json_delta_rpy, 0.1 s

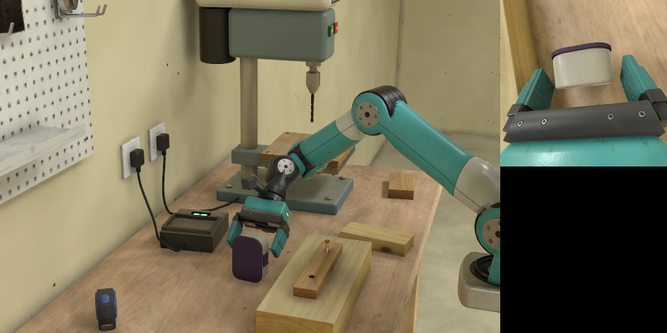R 745 -78 73, 9 78 -62, 99 -11 0, 94. Camera 267 1291 741, 32 -89 -32, -94 -33 0

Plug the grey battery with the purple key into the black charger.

{"arm": {"position": {"x": -0.2, "y": 1.5, "z": 0.2}, "rotation": {"roll": -1.8, "pitch": 0.0, "yaw": 0.0}}}
